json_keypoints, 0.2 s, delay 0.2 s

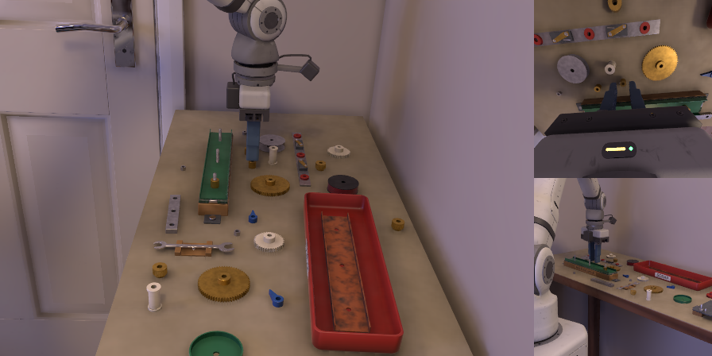R 598 163 34, 0 0 -100, -25 -97 0, 22. Base. Camera 367 -687 444, 26 85 -47, 96 -27 5
{"arm": {"points": [598.2, 163.4, 153.9, 603.5, 183.4, 33.9, 593.1, 143.0, 33.9]}, "base": [0.0, 0.0, 0.000]}

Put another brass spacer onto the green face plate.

{"arm": {"points": [598.3, 163.3, 149.6, 603.8, 183.5, 29.6, 593.4, 143.0, 29.6]}, "base": [0.1, 0.0, 0.000]}
